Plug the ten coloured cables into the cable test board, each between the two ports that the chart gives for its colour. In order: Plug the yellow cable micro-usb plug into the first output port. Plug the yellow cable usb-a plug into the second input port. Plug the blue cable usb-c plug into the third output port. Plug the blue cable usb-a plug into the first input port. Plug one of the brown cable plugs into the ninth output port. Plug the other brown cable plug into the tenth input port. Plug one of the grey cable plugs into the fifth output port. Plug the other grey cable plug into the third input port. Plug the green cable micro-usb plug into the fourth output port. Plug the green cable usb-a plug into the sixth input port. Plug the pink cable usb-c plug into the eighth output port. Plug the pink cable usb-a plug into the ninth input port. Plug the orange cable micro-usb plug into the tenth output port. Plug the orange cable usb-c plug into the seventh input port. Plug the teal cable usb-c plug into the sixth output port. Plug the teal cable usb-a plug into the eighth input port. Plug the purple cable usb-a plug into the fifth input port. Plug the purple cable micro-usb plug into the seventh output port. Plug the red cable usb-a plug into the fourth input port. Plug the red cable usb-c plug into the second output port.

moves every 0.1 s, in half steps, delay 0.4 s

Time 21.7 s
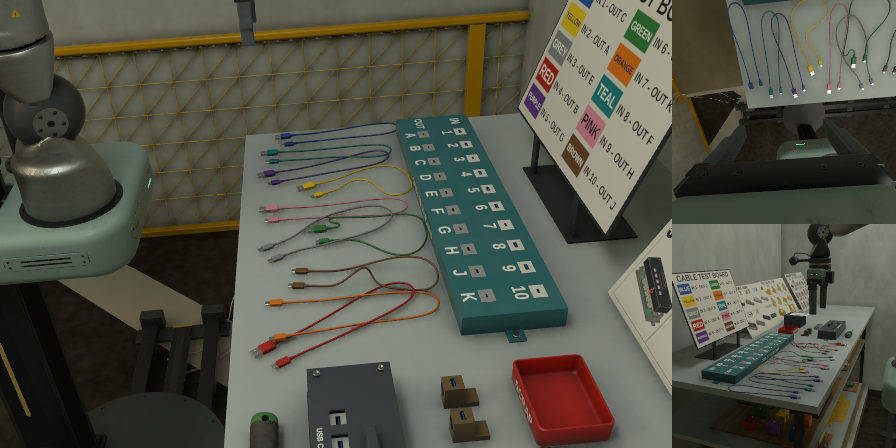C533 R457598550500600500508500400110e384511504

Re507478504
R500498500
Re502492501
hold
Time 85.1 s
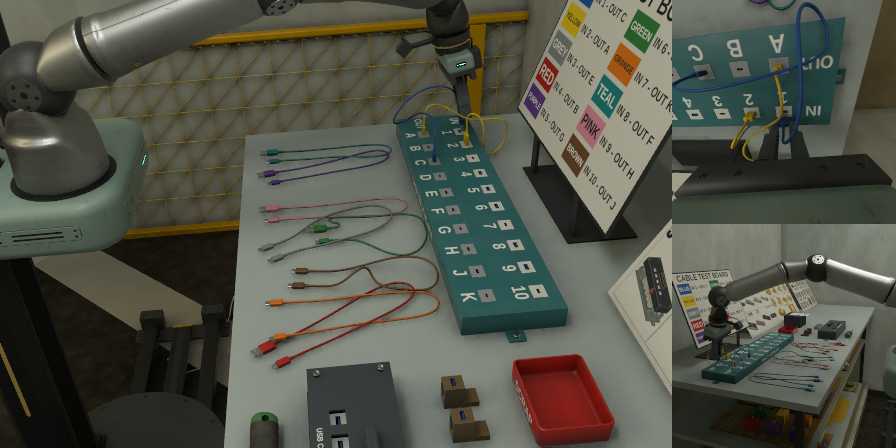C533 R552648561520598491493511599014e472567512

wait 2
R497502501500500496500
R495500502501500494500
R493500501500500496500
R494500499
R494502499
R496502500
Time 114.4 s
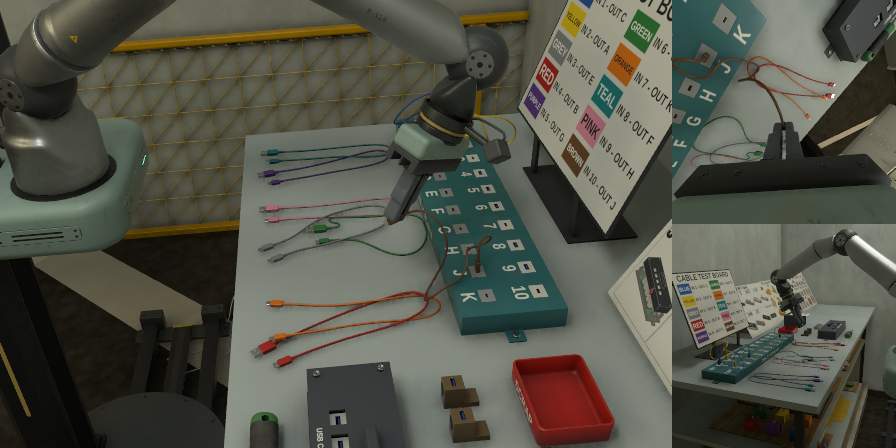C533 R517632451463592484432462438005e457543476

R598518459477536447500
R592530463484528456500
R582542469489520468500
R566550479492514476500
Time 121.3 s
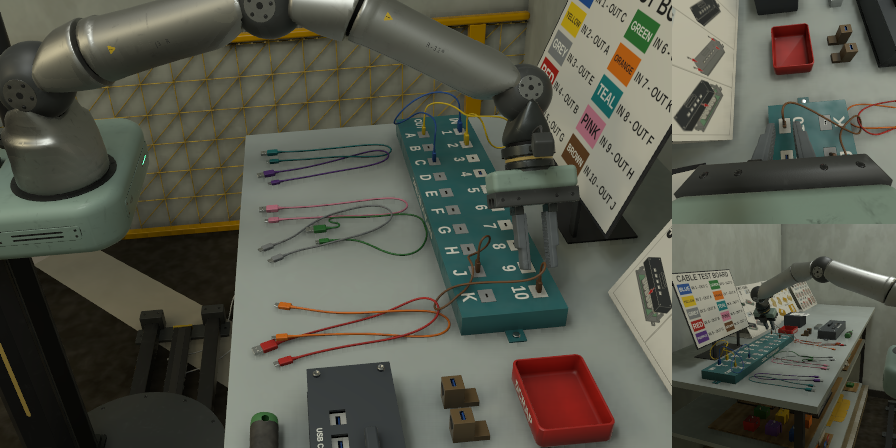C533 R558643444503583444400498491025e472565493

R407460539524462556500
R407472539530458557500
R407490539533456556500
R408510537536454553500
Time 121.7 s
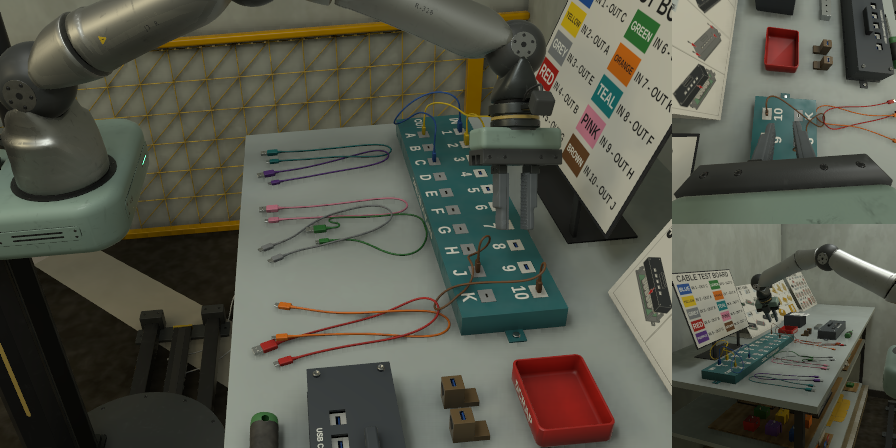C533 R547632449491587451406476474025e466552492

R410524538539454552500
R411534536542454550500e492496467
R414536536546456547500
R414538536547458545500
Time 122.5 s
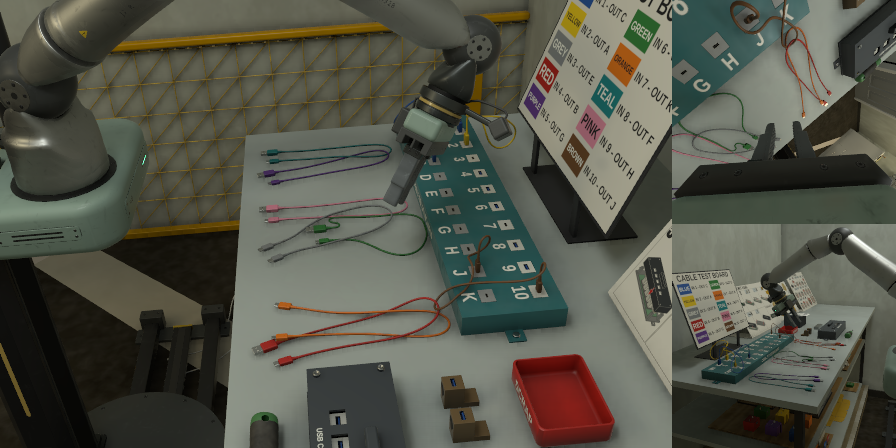C533 R505635467446581478484464408025e459543482

R441554525523494522500
R458540517516498517500
R474526512511500510500
R488512505505500504500
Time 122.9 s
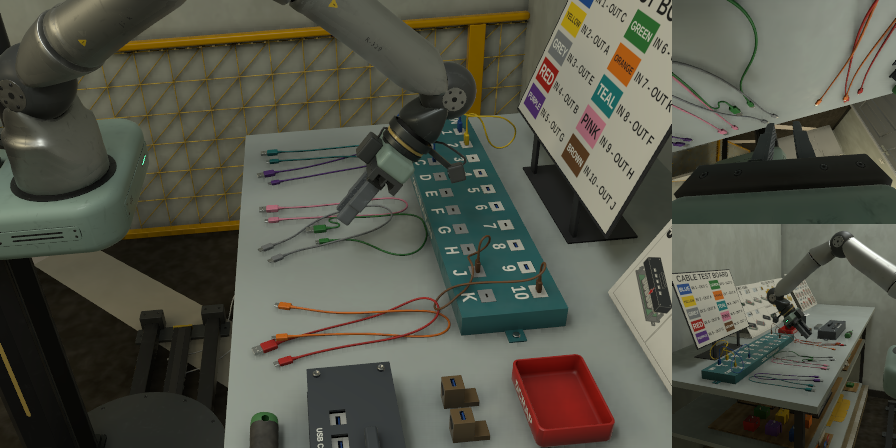C533 R490646473431572488506489401025e460548477

hold
R500500500
hold
hold
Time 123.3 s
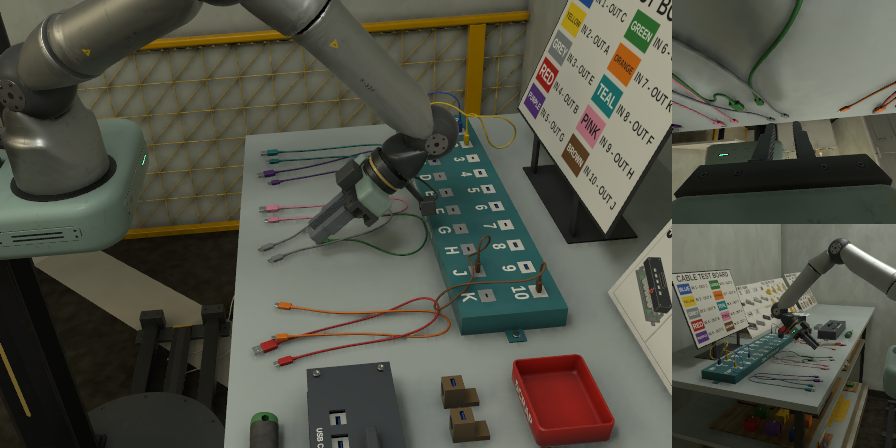C533 R482653477424565494508500400025e462552475

R494500499500492500500
R487502500498482499500
R479502501497470501500e497486516
R475502501498462504500
R471500499497460505500
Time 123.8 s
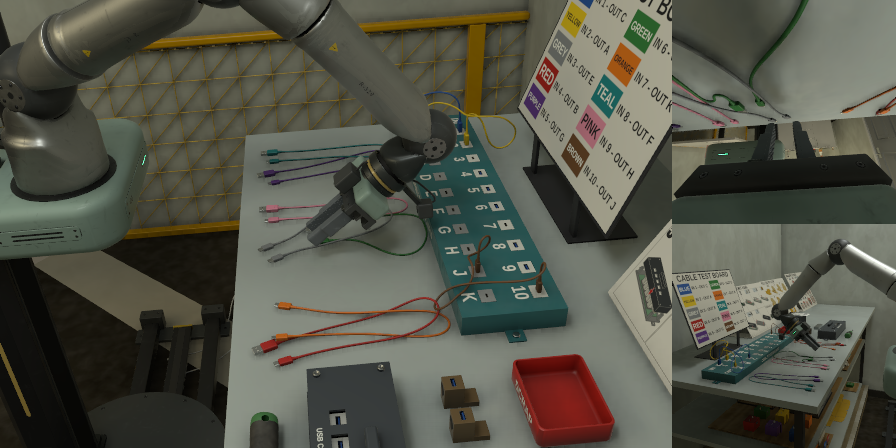C533 R481654476424564492511500401025e462552475

R471502499496462507500
R471508495497468510500
R470516492497474510500
R475524492497486505500
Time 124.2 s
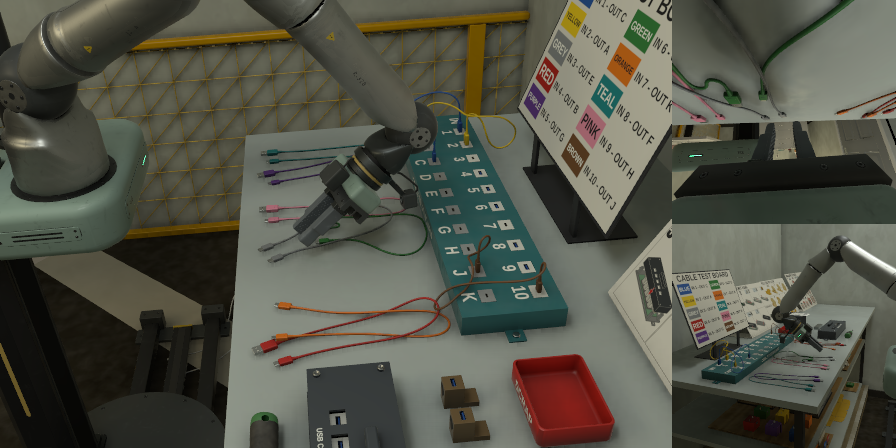C533 R475654477428562469539499408025e461548480

R484528492
R492524494500500500500
R496516498
hold
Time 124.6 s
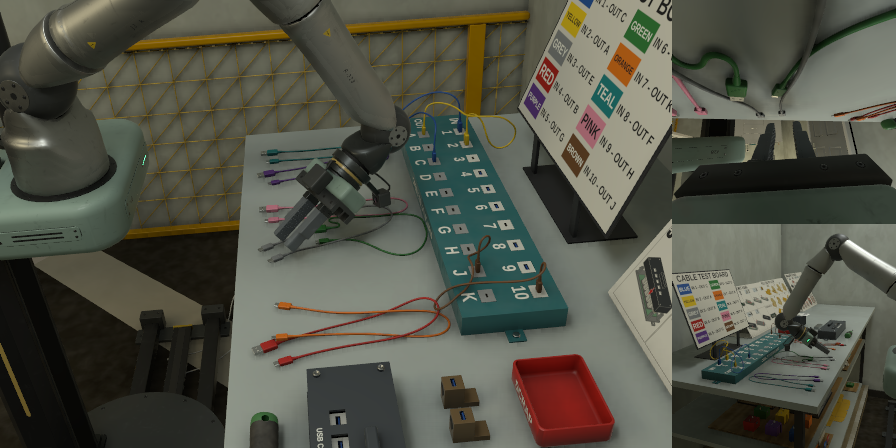C533 R470657475431557457553500415025e463549484

hold
hold
R502502501500500500475
hold
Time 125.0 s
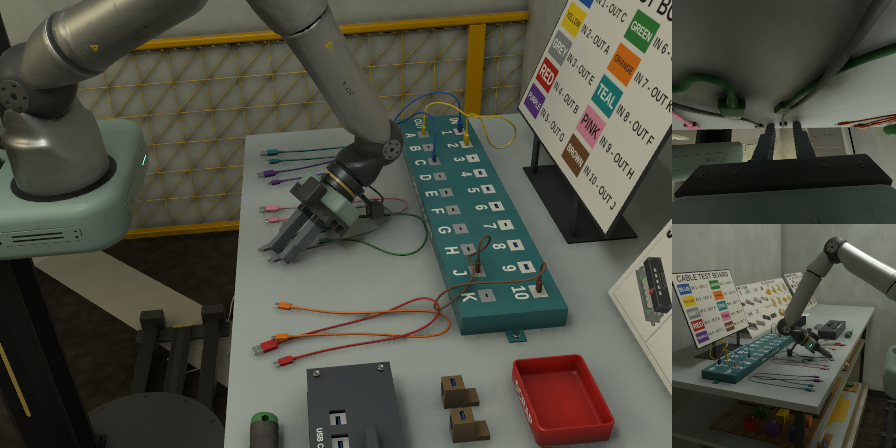C533 R468661475431557457553500415025e464551484

hold
hold
hold
hold
R500492500
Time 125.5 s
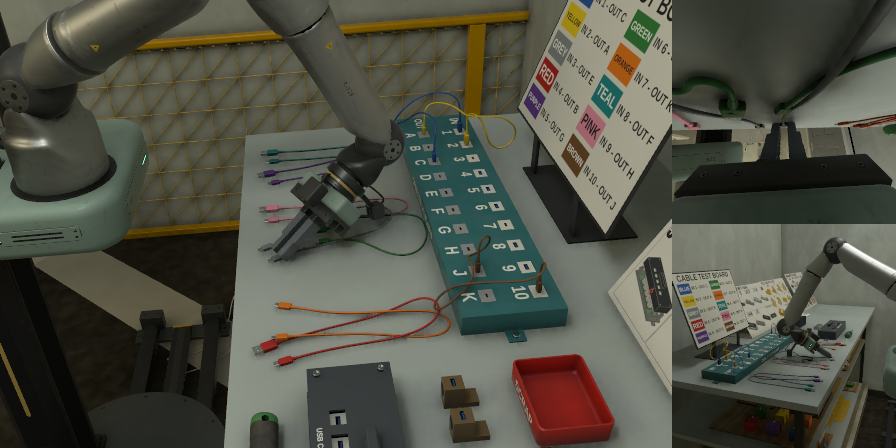C533 R469661475430557456553500415010e464551484

R500478500501500498500
R508456502501500494500
R519440507502500487500e467448499
R538426514503502477500e453434499
R551420518503504466500
R563420522506506461500
R573430524507506454500
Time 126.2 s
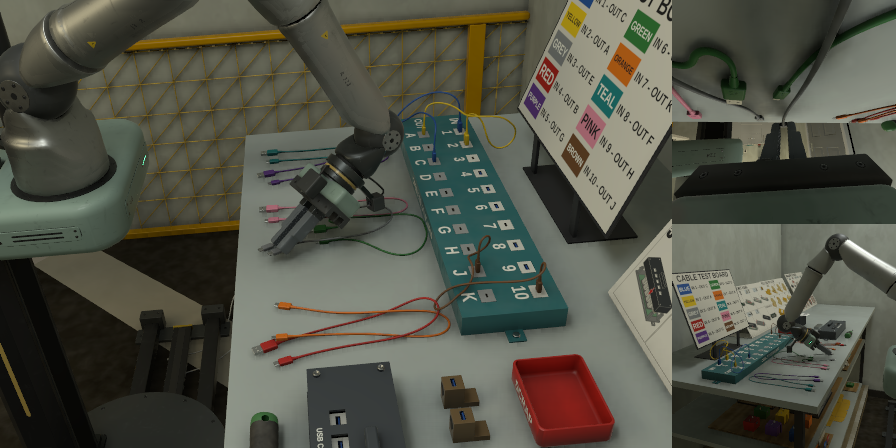C533 R471652475434561457553498415010e459543484

R583454530509508444500
R593478532514510435500
R601494534516512430500
R605502536518514427500
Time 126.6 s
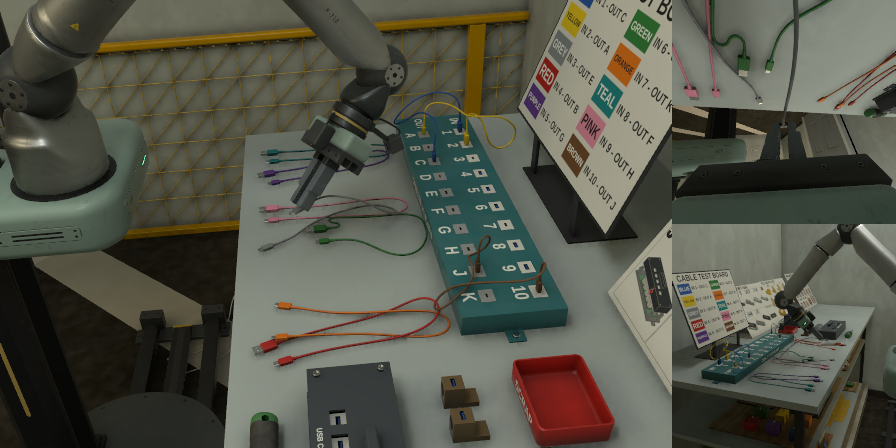C533 R484635480453580462547486413010e447528486

R606504539522514428500
R606506539523512431500
R600516536522510442500e508504506
R591528533518508453500e529518514
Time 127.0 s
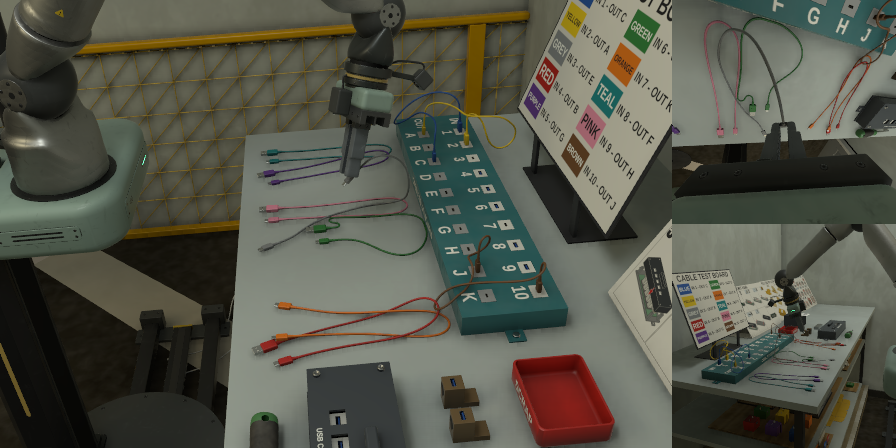C533 R503632486490596473532477408010e438521488

R575542533514506467500
R556550532509504478500
R531552528503502488500
R512548526502500496500
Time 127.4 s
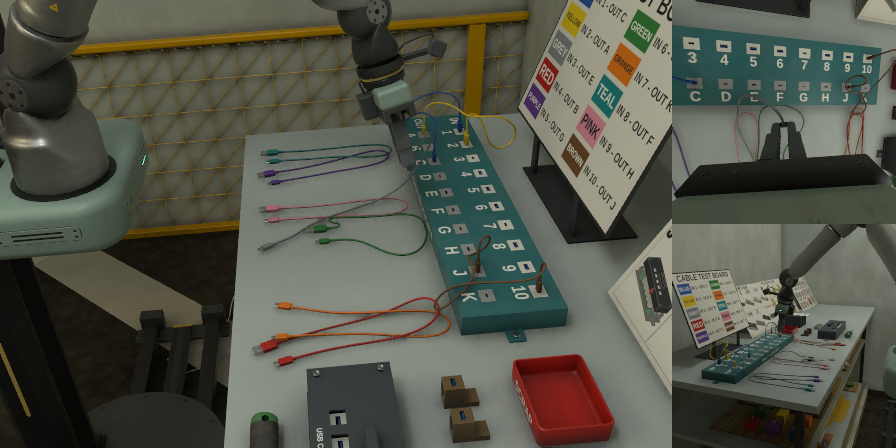C533 R527635495536592488512483402010e439521490

R501536525501500498500
R498526521
R498518517
R498514508
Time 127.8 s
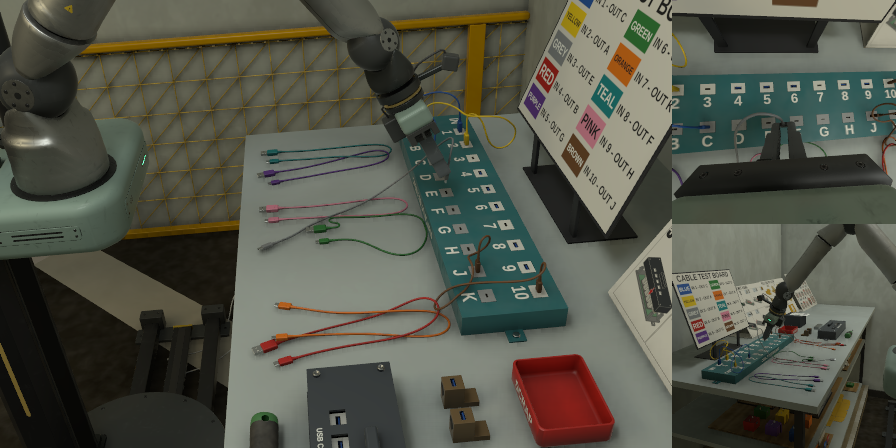C533 R535644501546589491509486401010e448527498

R498510504
R499506502
hold
R500506500
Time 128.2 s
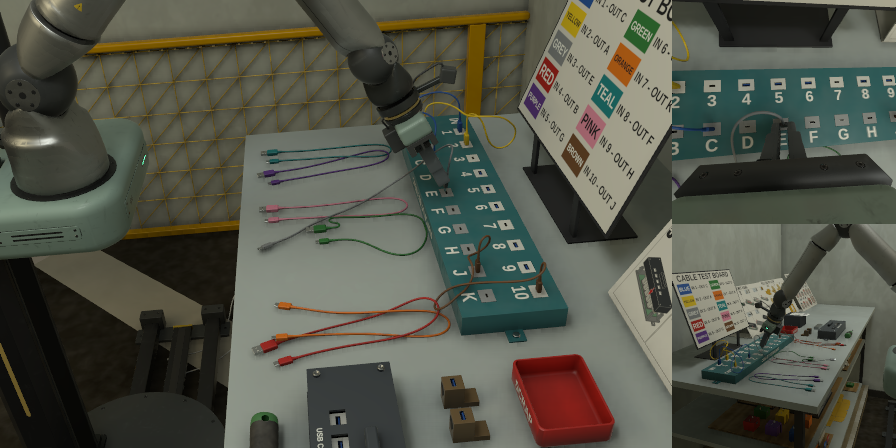C533 R535650505546588491509486401010e450529504

hold
hold
hold
R502504501
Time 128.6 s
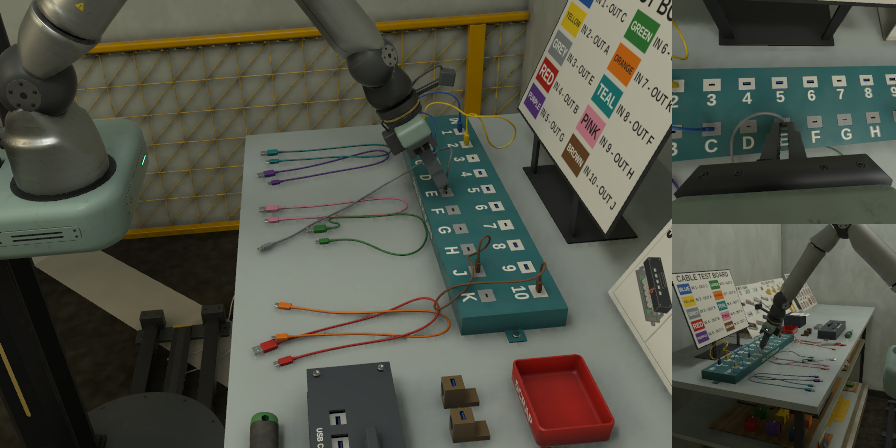C533 R535650506546588491508486401010e450529505

R504502500
R506502501
R508502502
R508502502
R506502501
R504502502500500496500
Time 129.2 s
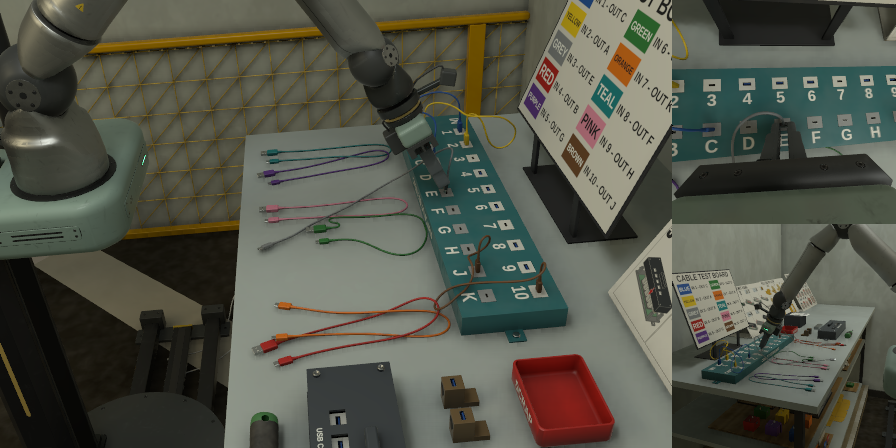C533 R536650506546588491509486401010e450530504

R500504504502500492500
R496504507503498488500
R496506509509498487500
R494508508512498484500
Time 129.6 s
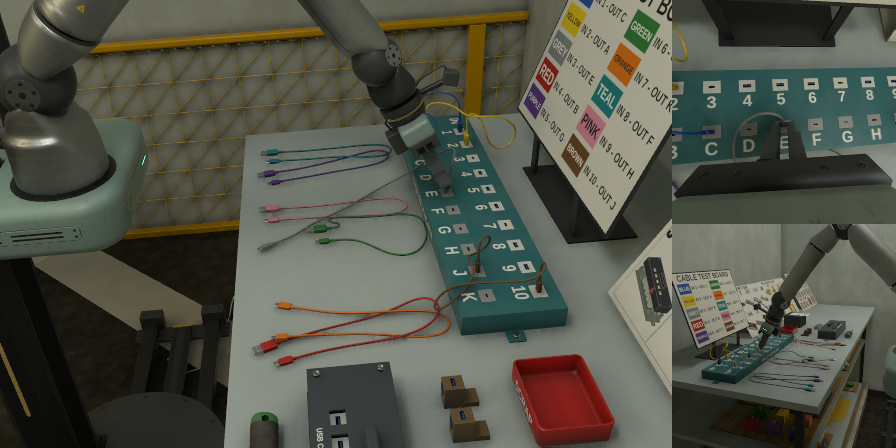C533 R536650506548588491508486401010e450530505

R496508505516498481500e497520583
R497508501517500488500e504516538
R498508499515500496500e508504484
R501512498510498503500e510500470
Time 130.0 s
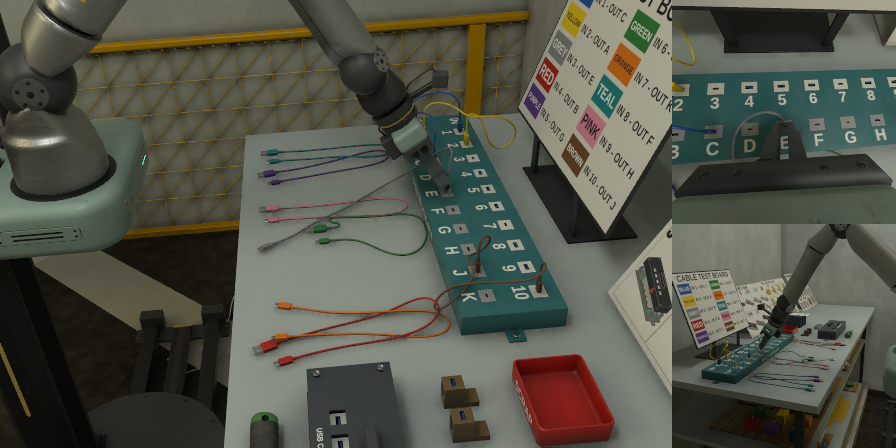C533 R536651506558581498508492401010e449530519

R500516500e510504480
R500518500499500506500e511508487
R503520499e512508490
R503518499500500504500e509508491
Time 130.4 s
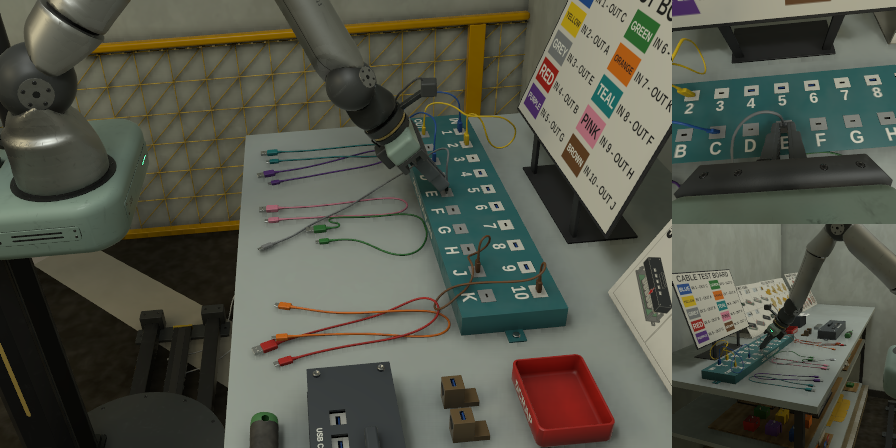C533 R536651506561579505508500400010e450532522

hold
hold
hold
hold
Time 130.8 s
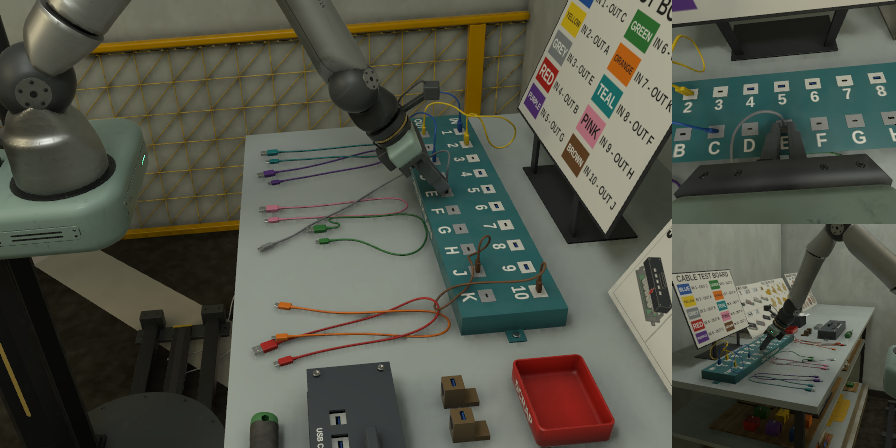C533 R536652506560580505508500400010e450532520

R500512500
R500506500500500500500
R500502500
R500498500501500498500
R500496500
hold
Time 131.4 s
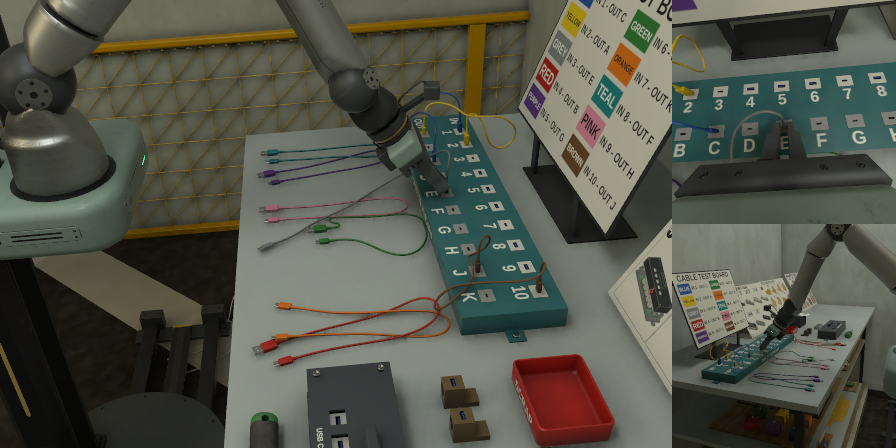C533 R536652506560580505508500400010e450532521

hold
hold
hold
R500498500499500497513
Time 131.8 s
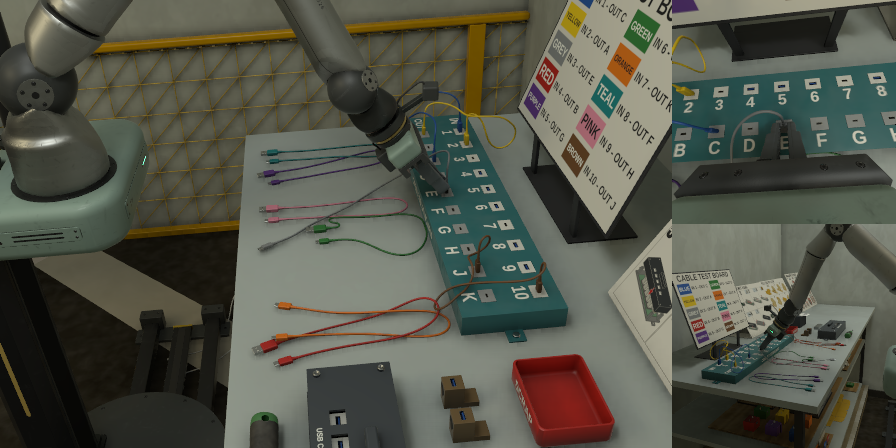C533 R536652506560580505508500400010e450532521

hold
R499502502500500500500
R498502499
R496494498
R494482499
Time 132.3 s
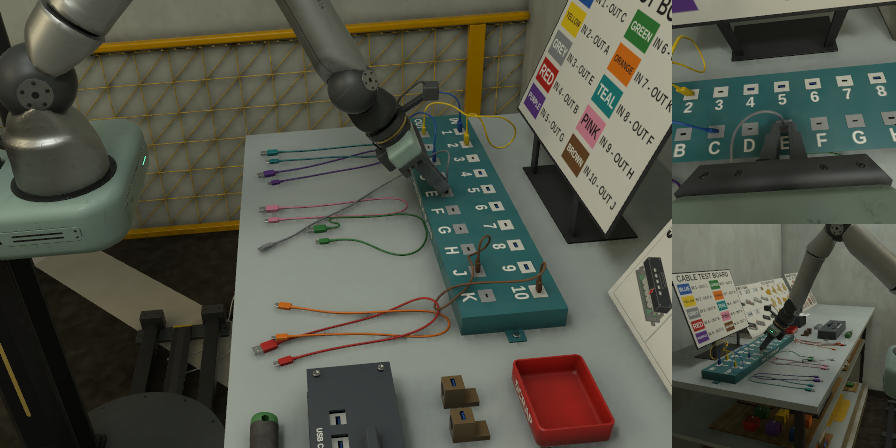C533 R536652506561579505508500400023e450532522

R489468499
R484456501
R483462498500500504500
R485474499500500509500
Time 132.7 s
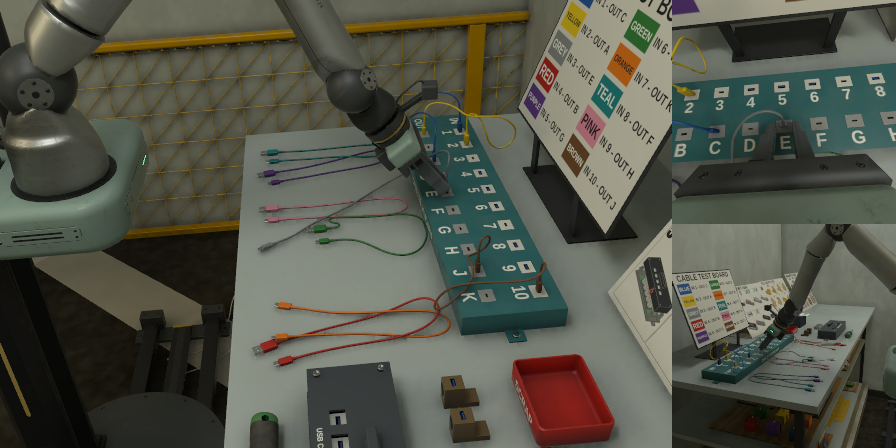C533 R535650506561579505508500400023e449531521

R486482497501500512500e482474418
R493476496498500508500e482480400
R496472494497502505500e481488388
R490472497497500510500e480498381
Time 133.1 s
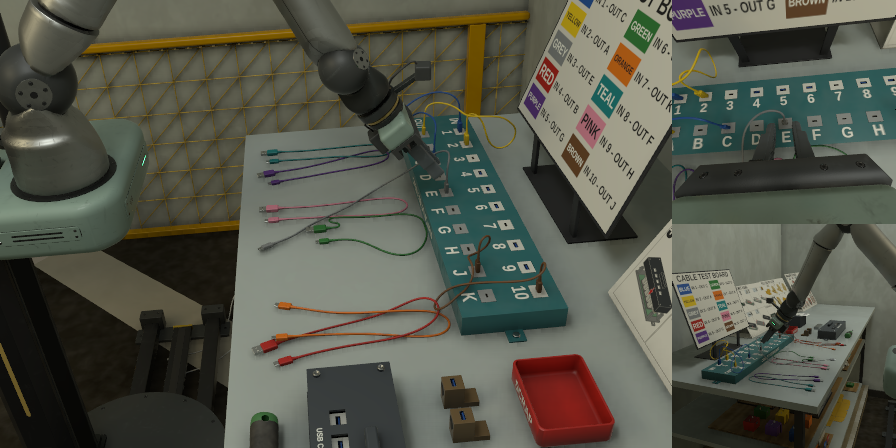C533 R532643506559580505508500400023e442523512

R482472500499498520500e482508387
R480472499501498525500e487512413
R479472501500500527500e491512442
R479474501498500526500e497510461
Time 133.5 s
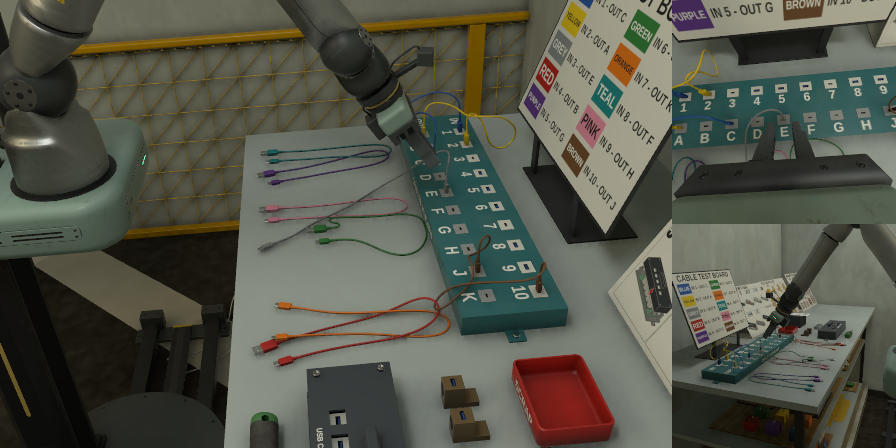C533 R530637504554584503507499400023e438521489

R473476496497500538500e510518467
R460478491496500558500
R450488493496500572500
R445502493496500576500
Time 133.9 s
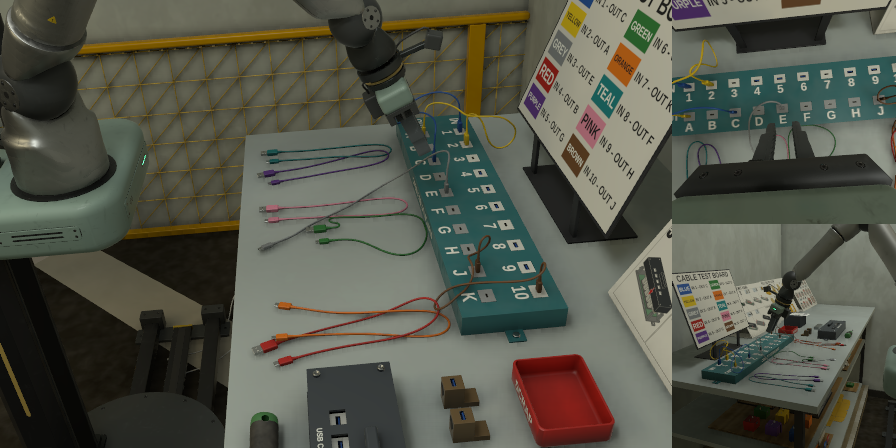C533 R526631504538593502507499400023e436523475

R451512491495500573500
R455512491493498568500
R463510493494498553500
R476506495496500536500e535546506
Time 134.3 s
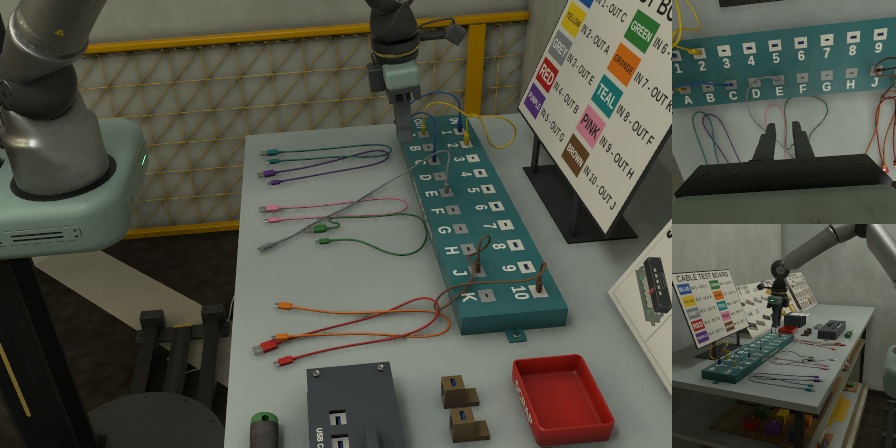C533 R516627503495600500508500400023e446532472

R487502496497500519500
R496502498498500508500
hold
hold
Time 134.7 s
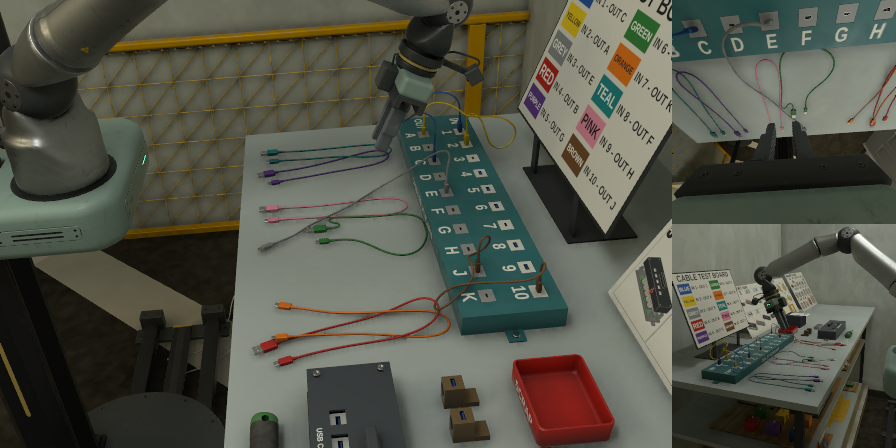C533 R507629501450587496508500400023e457545474

R498502499500500500503
R487508496499494502500
R470518488496488505500
R445534480493476510500
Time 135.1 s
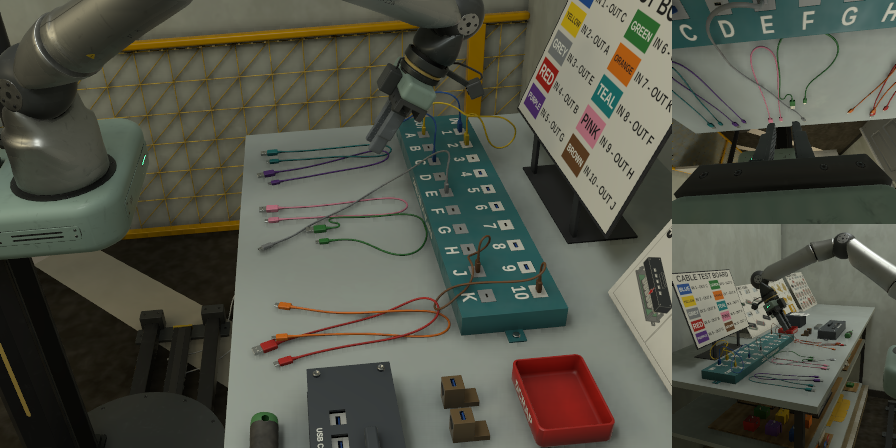C533 R507629501447585496508500400023e459546475

R423548471492468516500
R410558465492462521500e498504490
R407562463492462525500e504512491
R414562467492466525500e511520496
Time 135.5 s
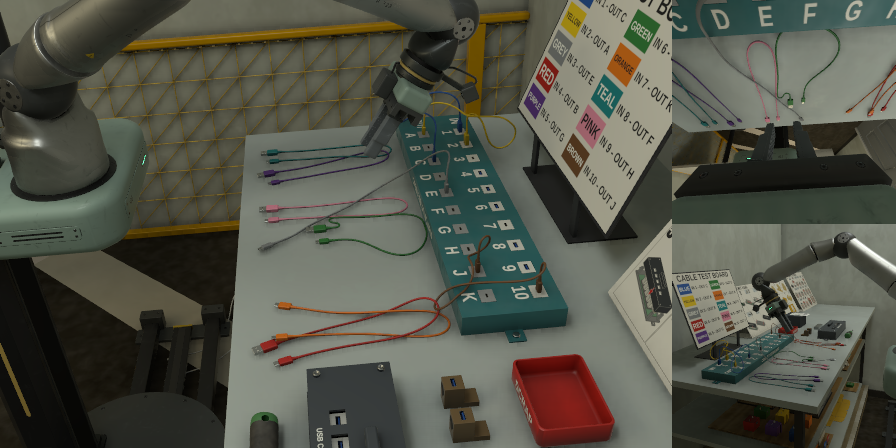C533 R500634498444582488518498402026e458545474

R428556474494472522500e516524499
R451542482497480516500e513522500
R471528490497488510500e511516501
R487512496
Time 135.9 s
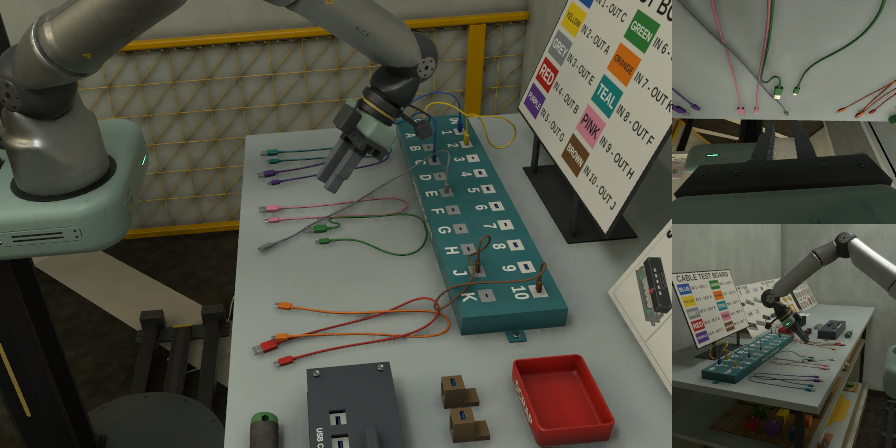C533 R482645491438572469542497409026e458547473

hold
R500500500
hold
hold
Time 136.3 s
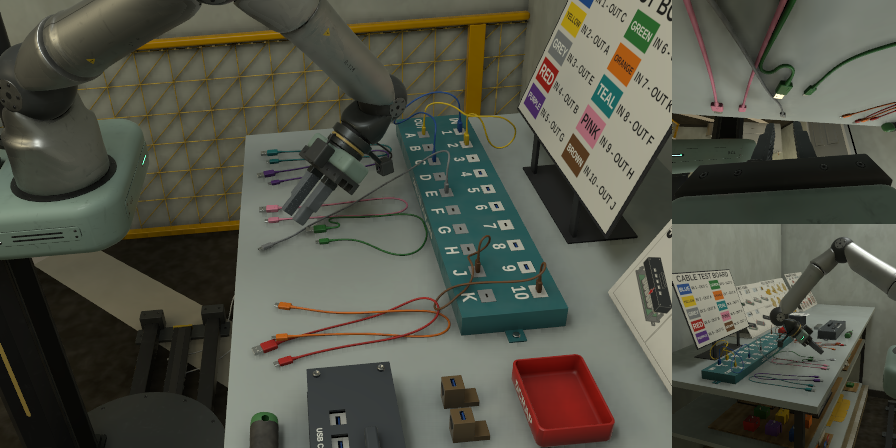C533 R473653488436565459554500416026e461551473

R489504495498500504497
R478510487497498505497
R468518480494498508500
R462522477493500510500
R470524483496500507500
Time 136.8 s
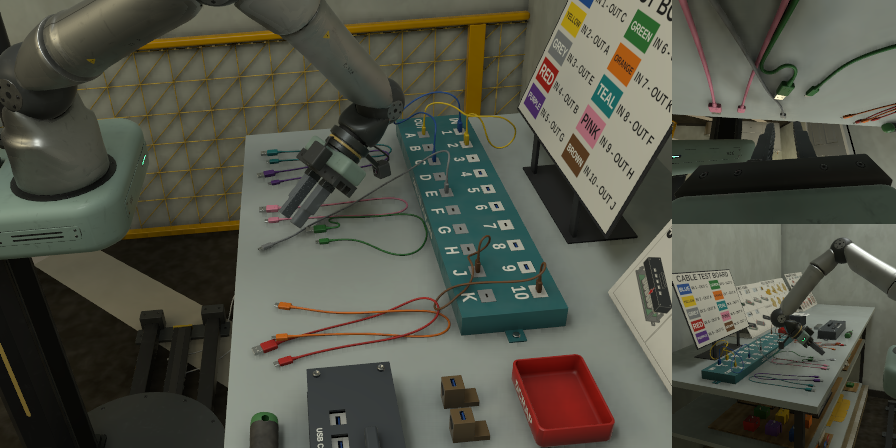C533 R471654487435563458554500416023e461551473

R485522490498500504500
R493518496
R498512499
hold
